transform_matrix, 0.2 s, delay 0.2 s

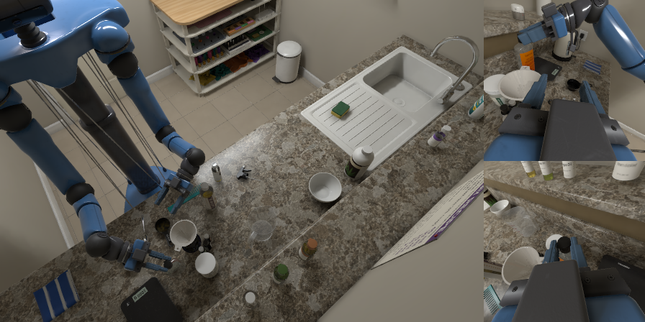R 782 -56 255, 67 57 -47, 65 -76 0, 26. L 595 46 251, 36 -90 -25, -92 -38 3, 66. Base. Camera 1103 79 1215, -43 28 -86, 61 79 -4
right matrix: 0.353 0.652 0.671 0.782 0.308 -0.758 0.575 -0.056 0.884 0.004 -0.468 0.255; gripper: 0.026
left matrix: 0.123 -0.923 0.365 0.595 -0.216 -0.384 -0.898 0.046 0.969 0.031 -0.247 0.251; gripper: 0.066
base: 0.000 0.000 0.000

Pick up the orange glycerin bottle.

right matrix: 0.338 0.686 0.644 0.737 0.324 -0.727 0.605 -0.121 0.884 0.004 -0.468 0.300; gripper: 0.020
left matrix: 0.033 -0.985 0.169 0.570 -0.168 -0.172 -0.971 0.018 0.985 0.004 -0.171 0.241
